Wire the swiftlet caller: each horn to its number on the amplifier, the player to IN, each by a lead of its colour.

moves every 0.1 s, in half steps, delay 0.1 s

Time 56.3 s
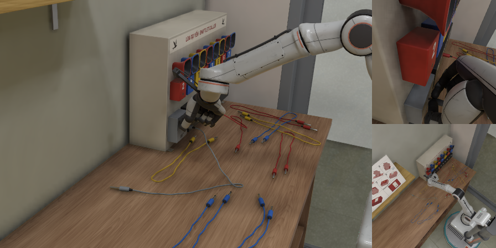C522 R509658616459589518540500592000t524552655i526578657m509564589r486561579l469559572e613558539

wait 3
Rt502513494i502488494
Rt499500500i500499500
Rt500499500i500501500
Rt501498500i500502500
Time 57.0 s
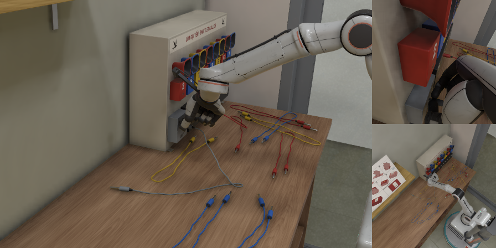C522 R508658616458589518539500592000t524551655i526579658m509564589r486561579l469559572e613558538

Rt501497500i500502500
Rt500497500i500503500
Rt500495500i499508499m500498506r500498505l501498504
R502498499t500498500i499506499m500497510l501498505
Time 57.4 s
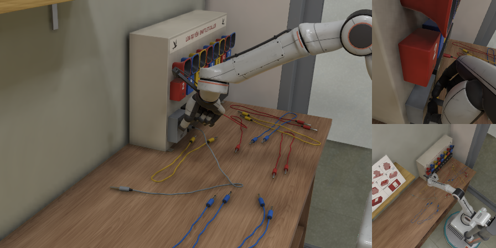C522 R508658616458589518539500592005t524547655i526584657m509563590r486560581l469558573e613558538

Rm499499512r500496506l501498508
Rm499500509r500498507l501499506
Rm500500503r500499506l501499505
Rm500500503r500501505
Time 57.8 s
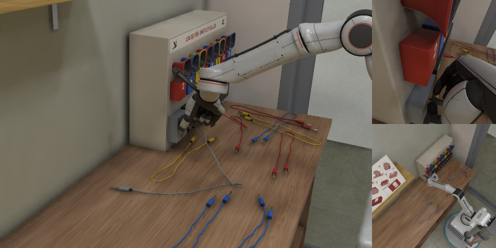C522 R508658616458589518539500592007t524546655i525588657m509561602r486557590l470556582e613558538

R508498498m500501503r500500503l500500502
R516500497501498502500m500501503r500500503l500500502
R522500494500498504500
R525500492500498504500
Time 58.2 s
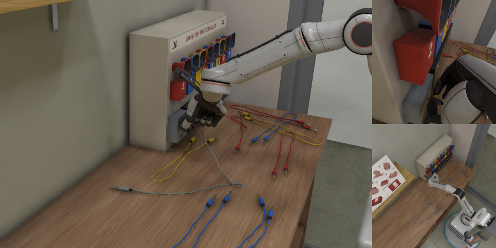C522 R511658615457588518539500592007t524546655i525588657m509562605r486557594l469555584e615556538

R524500491
R524502491501498502500
R517500494501498502500
R510498497
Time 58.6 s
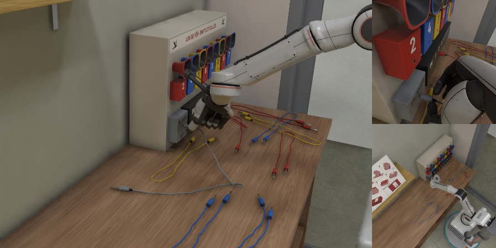C522 R515659614455587518537500593007t524546655i525588657m509562605r486557594l469555585e619553536

hold
hold
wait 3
R501498502
hold
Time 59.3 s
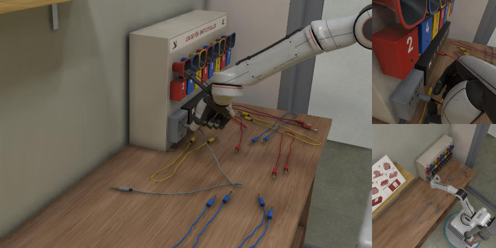C522 R515659614455588518537500593007t524546655i525588657m509562605r486557594l469555585e619553536

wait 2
R504498498t500505500i501495500
R505500497501500502500
Ri501494500
Rt500503500i500494500
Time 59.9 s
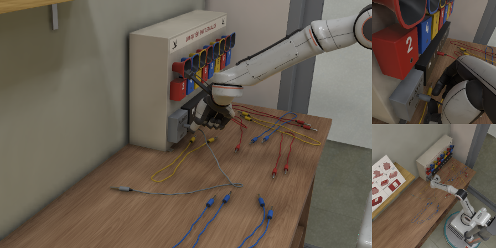C522 R516659614455587518537500593001t525551655i526584657m509562605r486557594l469555585e620553536

Ri500494500
Rt500504499i501494499
Rt500500499i500499499
R496498502t501506496i501494496m500500498r500500498l501500499
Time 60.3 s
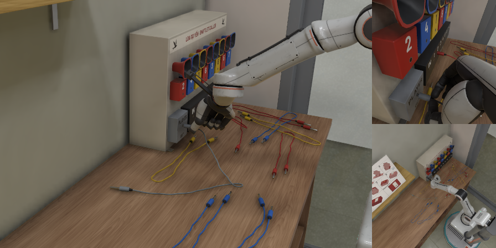C522 R516659614455587518537500593000t524552655i526578658m509562605r486557594l469555585e620553536

R493498503t502515492i503486491m500500495r500500496l501501496
R492498502t504522487i505479486r500500496
R490496503t504522488m500500495r500500496l501501496
R490496503t504523488i504478486m500500496r500500496l501501497
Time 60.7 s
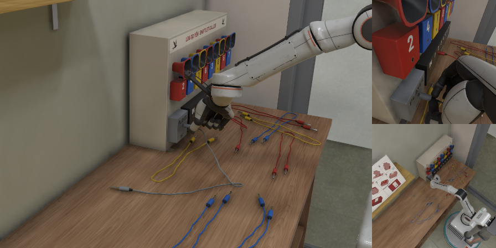C522 R514659614455587518537500593000t523553654i526578657m509562600r486557590l470556581e618554537

R488496503m500500496r500500496l501501497
R488496503m500500496r500501496l500501497
R487496504m500500496r500501496l500501497
R485496505m500500496r499501496l500501497
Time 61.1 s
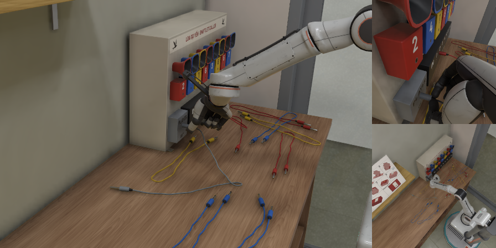C522 R513659614455587518538500593000t523554655i526578657m509562595r486558585l470558576e617555537

Rt505523487i505477485m500500496r499501497l500501497
R485494505
Rm500502498r500502498l500501498
hold
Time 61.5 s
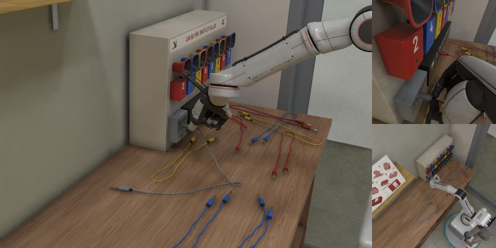C522 R513659614455587518538500593000t522554655i526578657m509563590r486559580l469560573e617555537

hold
R496496502t505520488i505480487m500500501r499501500l501499501
R505496497500500500500t503509495i502492494m500501504r500498503l502497503
R507494497t502495499i500506499m500496510r500498509l501498506
R508484498500498500500t501490500i499512500m500498508r500498507l501498507
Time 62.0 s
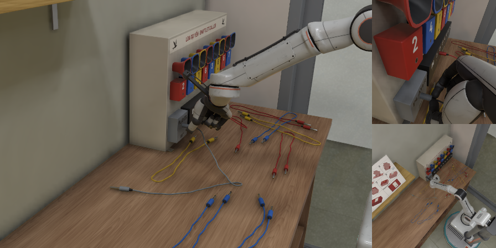C522 R513659614455587518538500592000t524554655i526578656m509564592r486558582l470558575e618554537

R512464501500492500500t500488501i498513501l500499505
R518446505500486500500t500494501i499507501m500500503r500500503
R520424515500476500500i499501500m499500507r500500503l500500502
R519410522500468500500i500499500r500500503l500500502
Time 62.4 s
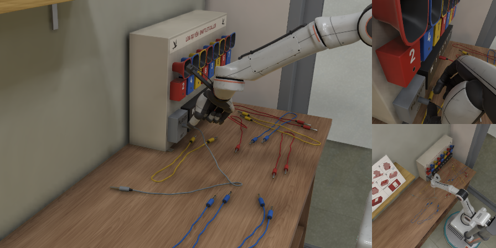C522 R516651615453587515530500595012t524543655i525591657m509561601r486557590l469556581e626549535

R520412524500466500500r500500503l500500502
R517424523500464500500r500500503l501500502
R517438523500464500500
R519448522500466500500l501499501
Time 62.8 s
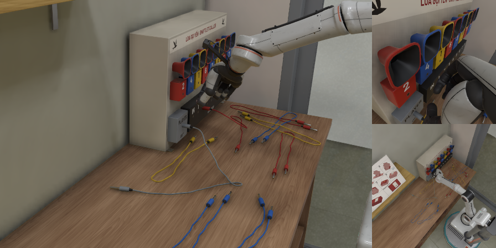C522 R519633619451587502504500600011t524543655i525591657m509561605r486557593l470556584e638545534

R520462519500468500500
R519474517500472500500
R520482515500472500500
R521488512502472499500
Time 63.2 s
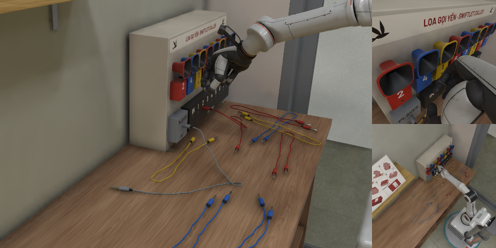C522 R523626623453588490481501598011t524543655i525591657m509561605r486557594l470555584e642544535

R523492511503474501500
R525498510501472502500
R527506509500472500500
R528512509500472500500
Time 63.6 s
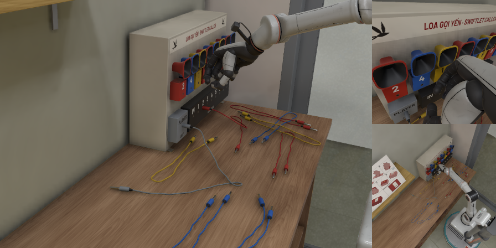C522 R528625625456588481461500592011t524543655i525591657m509561605r486557594l470555584e644544538

R533520509500468500500
R539530508500464500500
R542540504500464500500
R546546503500464500500
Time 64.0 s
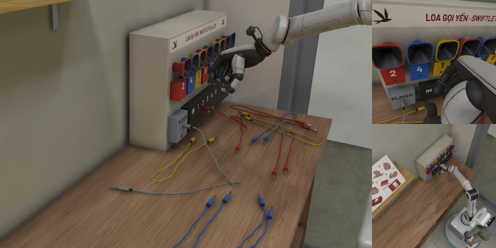C522 R535631626462588471439500579011t524543655i525591657m509561605r486557594l470555584e644546544

R547556502500464500500
R551566500500462500500
R552574497500462500500
R554580497500462500500
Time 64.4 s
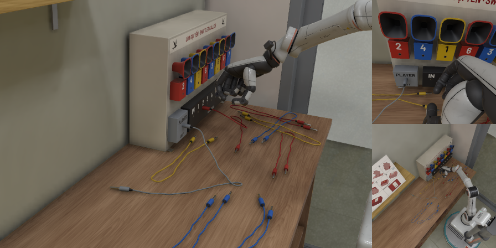C522 R546643626471588463420499560011t524543655i525591657m509561605r486557594l470555584e642550554

R554584497499464498500
R549586496499464498500
R537570498499470498500
R524550500500478500500
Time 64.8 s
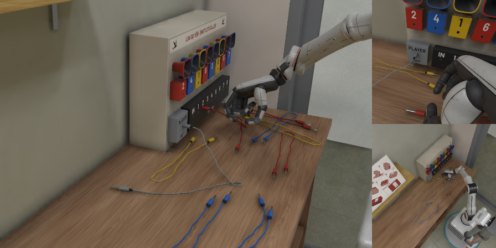C522 R557662625482588456407499536011t524543655i525591657m509561605r486557594l470555584e640557566

R511524499500488500500
R504508498
hold
hold
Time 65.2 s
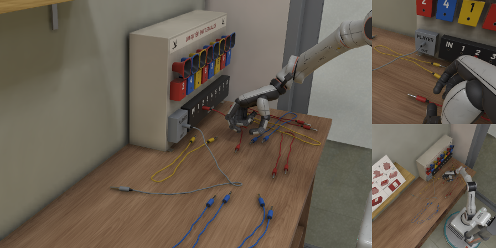C522 R560667625486588455404499529011t524543655i525591657m509561605r486557594l470555584e639559569

hold
hold
R503498496
hold
R501498497
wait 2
R489508487502498499500
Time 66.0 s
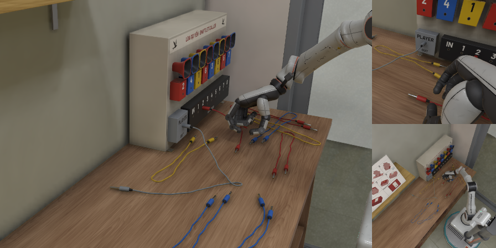C522 R560667625486588455404499529011t524543655i525591657m509561605r486557594l470555584e639559569

R477520475502496499500
R472534469
R475538472500498500500
R484536481
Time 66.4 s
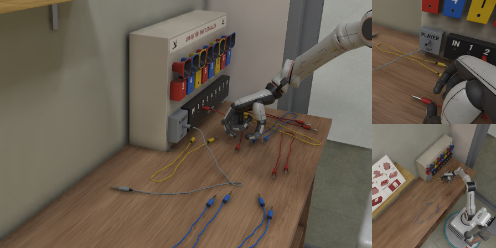C522 R555672620487588455404500527011t524543655i525591657m509561605r486557594l470555584e636561569

R497530493
R502516499
R502504499
hold
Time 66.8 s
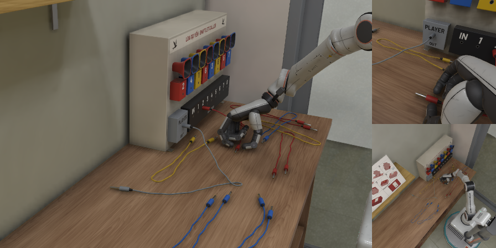C522 R554678619487588455404500526011t525543655i525591657m509561605r486557594l470555584e635562571

hold
R501496497t500505500i501495500
hold
R502496499i501494500
R502496499t500502500i500494500
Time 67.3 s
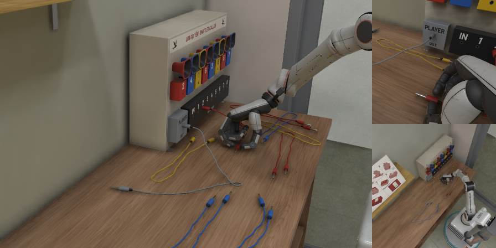C522 R554678619487588455404500526004t525548655i526586657m508562606r486557594l470555584e635562570

Rt500502500i500494500
Rt500503500i500494500
Rt500503500i501494500
Rt500500499i500499499
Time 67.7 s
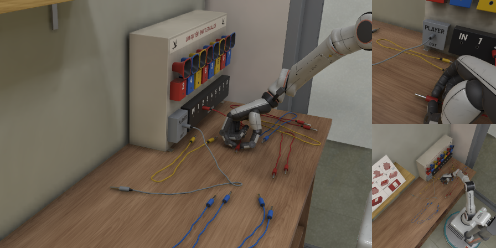C522 R554677619487588455404500526000t525550655i526579658m509561605r486557594l470555584e635562570

Rt500502498i500497497m500500499r500500499
Rt501505497i501495496m500500496r500500496l500501497
Rt500507497i501493496m500499495l501500496
Rm500500495r500500496l501501496
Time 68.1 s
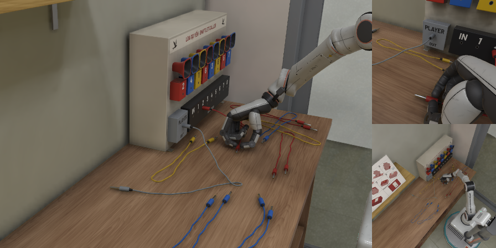C522 R554677619487588455404500526000t525550654i526579656m509561602r486557591l470556582e635562570

R500494500500502500500i501494498m500500495r500500496l501501496
R495474503500504500500t501505498i501495498m500500496r500500496
R489448505502508499500m500500496r500501496l500501497
R484422512502514499500t501506498m500500496r500501496l500501497
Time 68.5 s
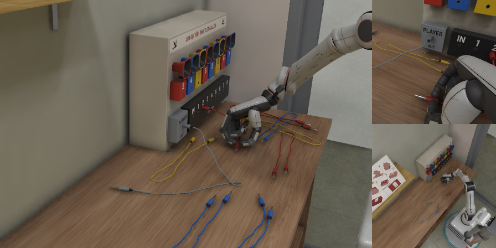C522 R552672620486588455405500530000t525550654i526578657m509561596r486557586l470557577e636560568

R479406521500518500500m500500496r499501496l500501497
R479400526500520500500t500507497i501494497m500500496r499501496l500501497
R480398527500524500500t500508496i501492496m500501497
R478396528502526499500t501509496m500502498r500502498l500501498
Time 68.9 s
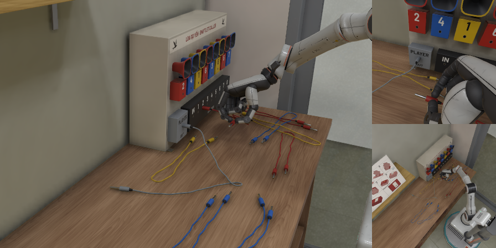C522 R547651626479588458411500545000t525551654i526578657m509562591r486558581l469559573e639554560

R478398528502528499500t501510495i502490495m500502498
R479400526501532502500t501512495i502489494r500502499
R482404522501536502500
R481412516502538499500t501513494i502488493
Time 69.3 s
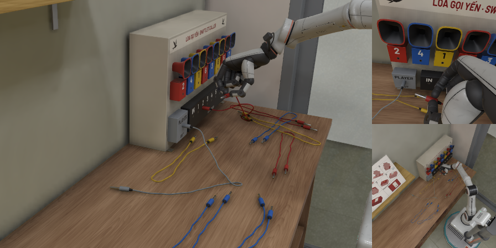C522 R541630632470589465424500565000t525551655i526578657m509564589r486560580l469559572e642549552

R482426509502536499500r499501499
R482438500501536502500
R486450493501538502500
R487462486499536503500
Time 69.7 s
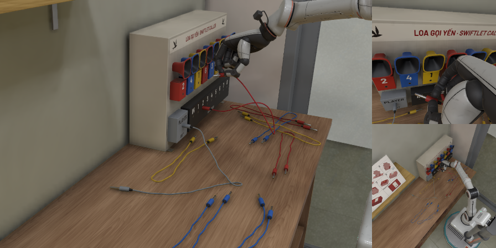C522 R537616634461589475446500584000t525551655i526578657m509564589r485561579l469559572e645545543

R486472480497536504500
R488484475499536503500
R488490470501534502500
R488498466500532500500
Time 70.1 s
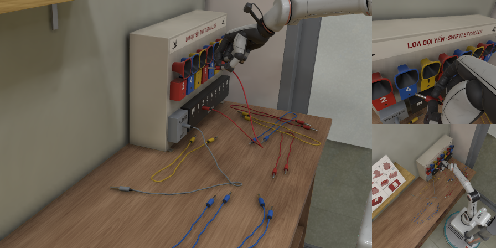C522 R534611630453587486470500595000t525551655i526578657m509564589r485561579l469559572e648543534

R487506464498530496500
R486512462500530496500
R486520458501532493500
R486526451500534491500
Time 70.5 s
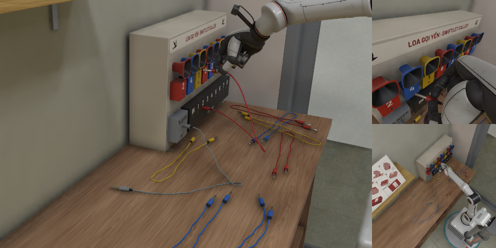C522 R531614622453588497493500600000t525551655i526578657m509564589r485561579l469559572e648542529

R482536449499536494500
R478544449498536496500
R472554451498536496500
R469556459499534498500
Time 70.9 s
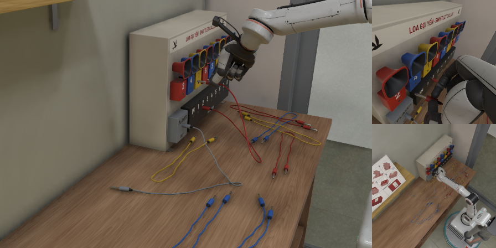C522 R526622612456589510521500598000t525551655i526578657m509564589r485561579l469559572e642543529

R469550473499528498500
R476538487499518498500
R488520497499508498500
hold
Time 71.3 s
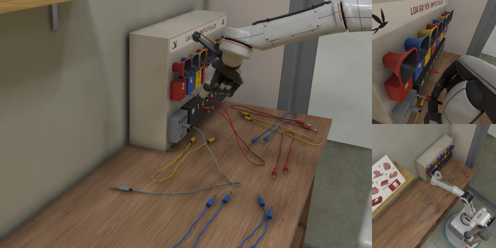C522 R520631609459590516535499594000t525551655i526578657m509564589r485561579l469559572e632546530

Rt501512494i503488494
Rt500509496i501492496
Rt500506497i501494497
hold
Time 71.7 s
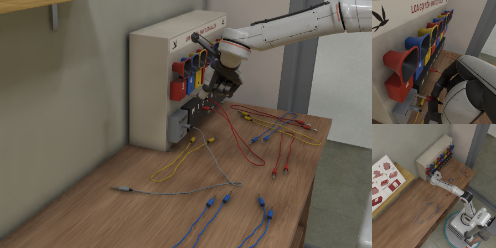C522 R520630609459590516535499594000t525551655i526578657m509564589r485561579l469559572e632546531

hold
R503500501
hold
R504498500
hold
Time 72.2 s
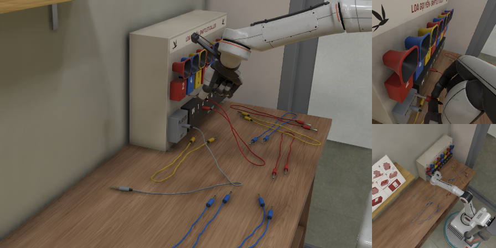C522 R520631609459590516535499594000t525551655i526578657m509564589r485561579l469559572e632546531

hold
R494498505497502499500
R486496509
R485498510
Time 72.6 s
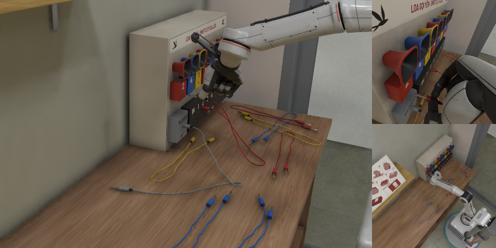C522 R519630610460590515536500593000t525551655i526578657m509564589r485561579l469559572e630547532

R485496510500500500500
R484496508
R487498506
R495498503
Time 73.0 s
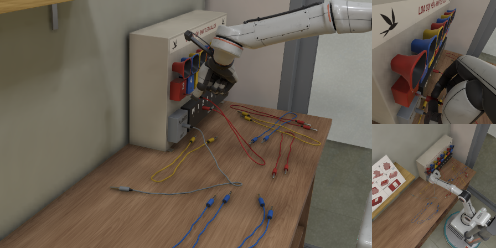C522 R515630612460590515536500593000t525551655i526578657m509564589r485561579l469559572e627549533

R500498500
hold
hold
Rt500507497i501493497
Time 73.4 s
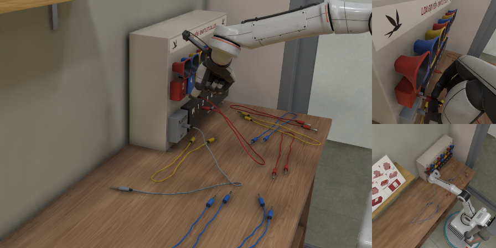C522 R515630612460590515536500593000t525551655i526578657m509564589r485561579l469559572e626549533

R499498503t501511495i502490495m500500501r500500501
R495498504i502489494r500501500
R493498503t501512494
R493496503r500500499
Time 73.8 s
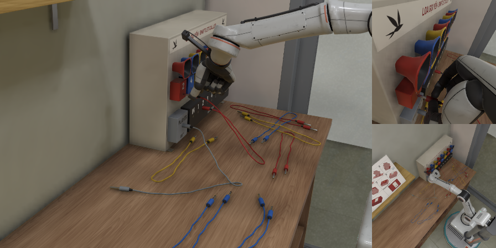C522 R514630612460590515536500593000t524551655i526578657m509564590r486561580l469559572e625550534

R493496503
R490498503t503514493i503486492m500500499
R488498503t503517492i503484491
R490498503t504519491i504482490
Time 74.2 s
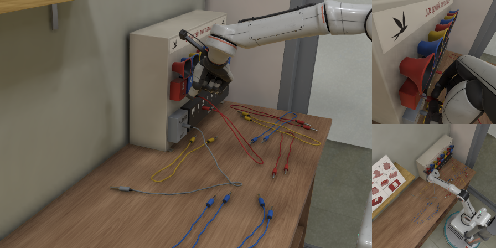C522 R512630613460590515536500593000t524551654i526578657m509564589r486561579l469559572e623551534

R492498502t504521489i504480488
R490498503t505523488i505478486
R490498503500498500500t505524487i505477485
hold
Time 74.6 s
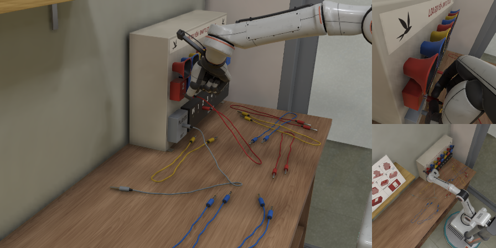C522 R511630613460590515536500593000t523552654i526578658m509564589r486561579l469559572e622551535

hold
hold
R495498503502498504500
R493498503504494509500
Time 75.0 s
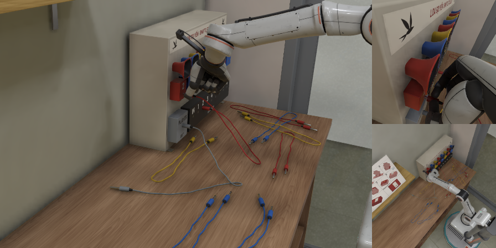C522 R510630613459590515536500593000t523552654i526578658m509564589r486561579l469559572e623551535

R493498503505494511500
R491498504503496507500
R489498505
R488498503501498502500
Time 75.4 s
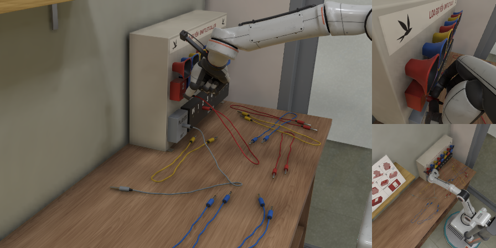C522 R509630614455588516533500594000t523552655i526578658m509564589r486561579l469559572e624550534

R490498503
hold
hold
R489498505
R485498505
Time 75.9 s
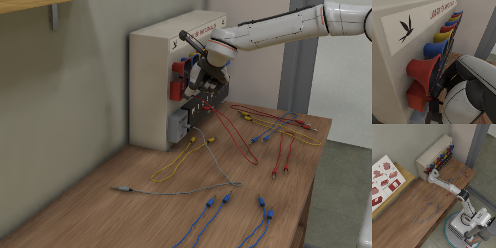C522 R508630614454588516533500594000t523552655i526578658m509564589r486561579l469559572e624551534

hold
hold
R496498502t504518491i504482489
R504498500500500500500t501506498i501493497
R508494498t500499500i500501500
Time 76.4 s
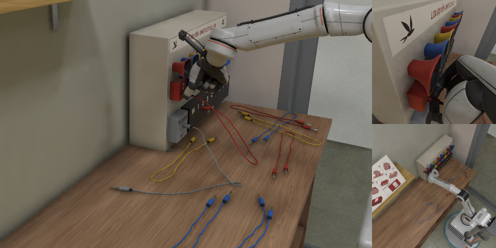C522 R508630614454587516533500594000t522552654i526579658m509564589r486561579l469559572e624550534

R508488494t500499500
R508484480500498500500t500498500i500502500
R503486461500496500500t500497500i500503500
R490500436499494498500t500494500i499505498m500499503r500499502l500499502
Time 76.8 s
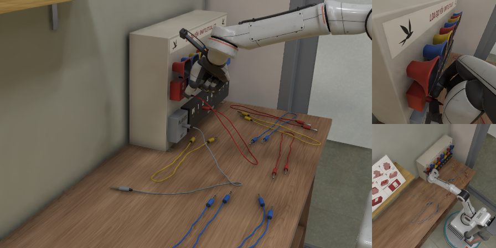C522 R509628612454588516533500595003t522550655i525585660m509564589r486561579l469559572e626549532

R476516416497494499500t501492500i499503495m500499508
R464534402497494499500t502496500i501493492m500497510r500497508l501497507
R457552392i502477490m500499510r500498506l501498505
R448566387493496499500i503460490m500500508l502497505
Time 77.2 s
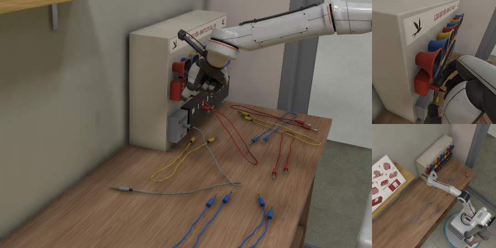C522 R505628600454587517530497595032t523543655i522631661m509561598r486558585l469556577e625549529

R441576382488494499500i504443489r500500503l501498504
R442578384487492500500i506417492
R444576383i507394501m500500501r500500503l501500502
R445572385486496502500r500500503l501501502
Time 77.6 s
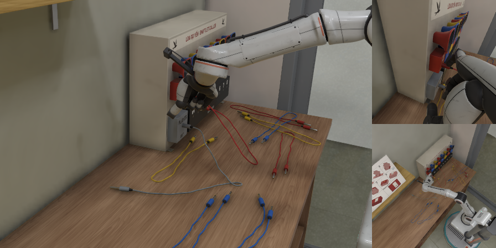C522 R496636581455588517525494597059t524544655i520687630m509562605r486558590l470554582e616553523

R451562410488496503500i507441502r500500503
R458540425i498504507l500501502
R460540424495496503500i497514509r500499502
R459544422496494502500i498509505
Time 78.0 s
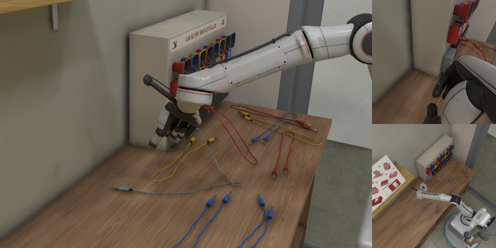C522 R484650558455588512523499597008t524544655i526583654m509562605r486558593l470555584e606560518

R459544424498494501500
R460544426498494501500
R464542433499494503500
R473538449
